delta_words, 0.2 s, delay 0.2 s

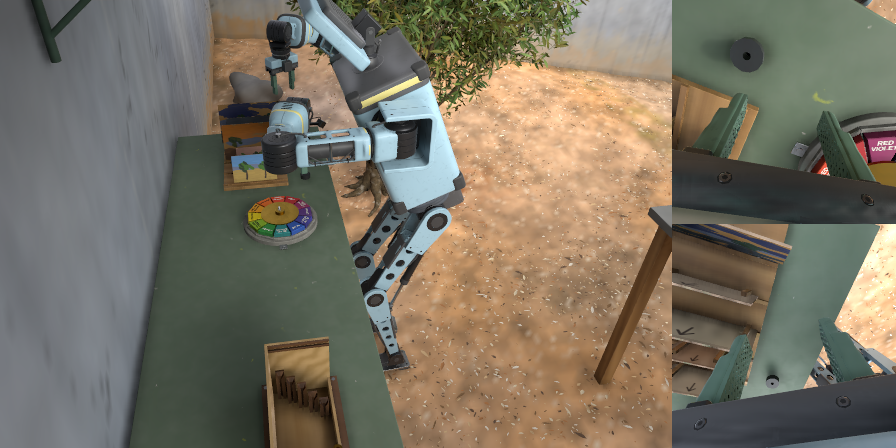R -200 835 1918, 0 100 1, 79 -1 62, 62. L -128 981 1620, 0 100 0, 33 0 -94, 64. Base. Camera 1071, -1 61 80, 100 1 0

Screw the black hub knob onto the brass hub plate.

R right 0 L right 14 down 45 away 50 ccw 16 B500500500
